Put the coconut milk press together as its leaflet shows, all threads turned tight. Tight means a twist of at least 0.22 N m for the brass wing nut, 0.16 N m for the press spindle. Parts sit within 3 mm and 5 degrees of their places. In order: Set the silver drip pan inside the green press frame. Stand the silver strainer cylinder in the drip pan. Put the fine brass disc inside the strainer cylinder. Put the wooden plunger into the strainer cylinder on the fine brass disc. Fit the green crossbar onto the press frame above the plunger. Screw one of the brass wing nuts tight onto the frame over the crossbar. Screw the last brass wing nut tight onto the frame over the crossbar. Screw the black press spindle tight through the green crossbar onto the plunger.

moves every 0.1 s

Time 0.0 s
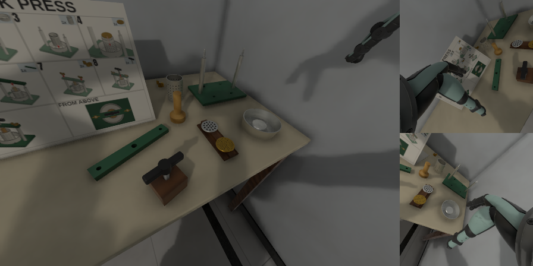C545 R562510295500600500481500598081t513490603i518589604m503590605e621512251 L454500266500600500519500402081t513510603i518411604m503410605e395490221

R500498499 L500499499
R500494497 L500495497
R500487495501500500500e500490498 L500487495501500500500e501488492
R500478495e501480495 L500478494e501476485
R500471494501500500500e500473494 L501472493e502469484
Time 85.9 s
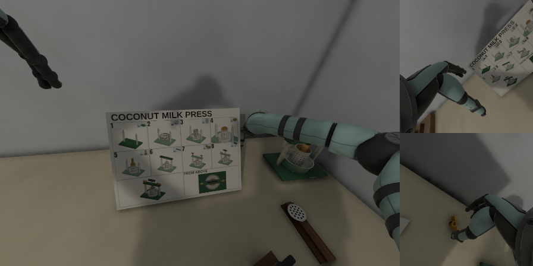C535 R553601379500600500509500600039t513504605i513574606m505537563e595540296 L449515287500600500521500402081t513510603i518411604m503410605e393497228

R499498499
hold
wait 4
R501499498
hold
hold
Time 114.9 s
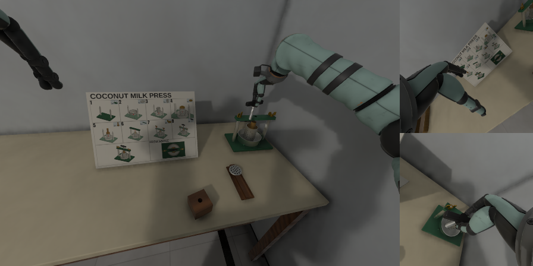C535 R558547377500600499503501600008t514524604i513550605m506538552e593527294 L449515288500600500521500402081t513510603i518411604m503410605e393497228

R527494538
R525496536502501499500
R520503528
R513511519501501499500
R507510509
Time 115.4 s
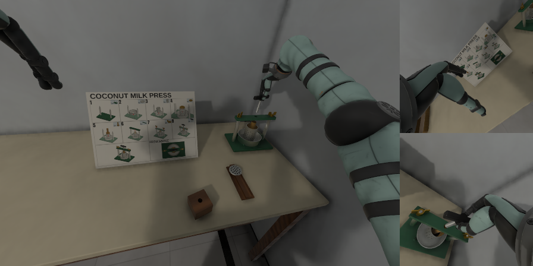C535 R571548395499600499504501600008t513524604i513550605m506538552e570527302 L449515288500600500521500402081t513510603i518411604m503410605e393497228

R501505501
hold
R499498497501501499500e490500501
Re493501501
Re504503501
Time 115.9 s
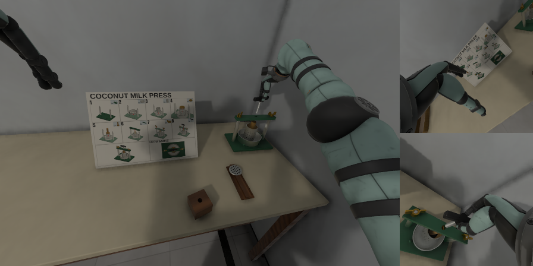C535 R571550396500600500505500600008t513524604i513550605m506538552e565527303 L449515287500600500521500402081t513510603i518411604m503410605e393497228

hold
hold
hold
R499499496
hold
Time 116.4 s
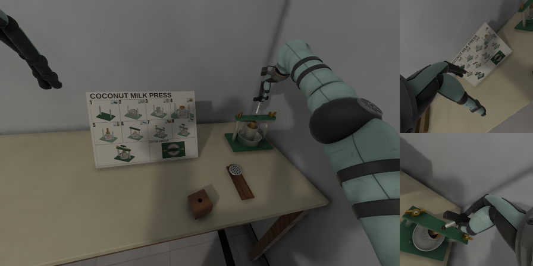C535 R571550396500600500506500600008t513524604i513550605m506538552e567527303 L449515287500600500521500402081t513510603i518411604m503410605e393497228

hold
hold
hold
R500503495e518507500
R500507494
R501509494
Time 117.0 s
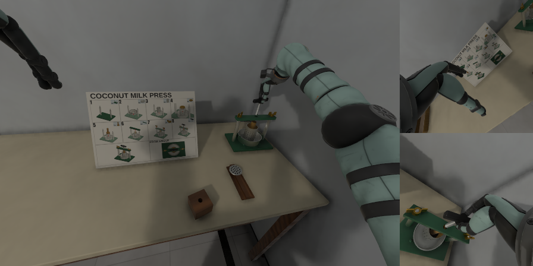C535 R571551396501600500506500600008t513524604i513550605m506538552e574529302 L449515287500600500521500402081t513510603i518411604m503410605e393497228

R501508496
R499506497
R499504497
hold
hold
hold
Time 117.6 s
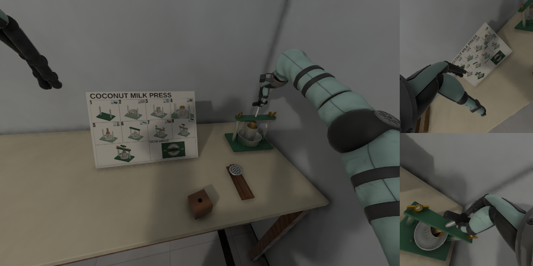C535 R571555396500600500506500600008t513524604i513550605m506538552e578532302 L449515287500600500521500402081t513510603i518411604m503410605e393497228

hold
hold
R498498495
hold
hold
hold
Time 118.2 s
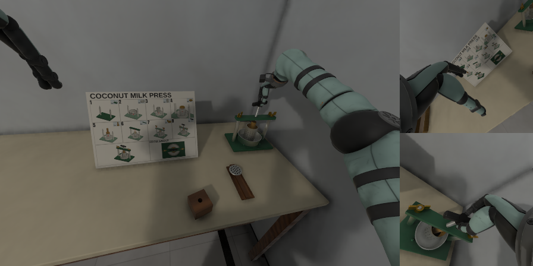C535 R571555395501600500506500600008t513524604i513550605m506538552e580532301 L449515287500600500521500402081t513510603i518411604m503410605e393497228

hold
R499502497t501526490
R499505497
R500507498
R500506498
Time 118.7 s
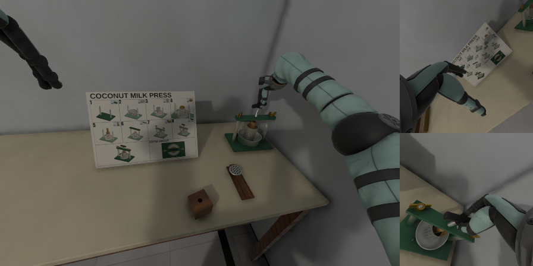C535 R571558395501600500506500600008t512524604i513551605m506538552e581533301 L449515287500600500521500402081t513510603i518411604m503410605e393497228

hold
R499500497
hold
hold
R497499500t503517494i504478491
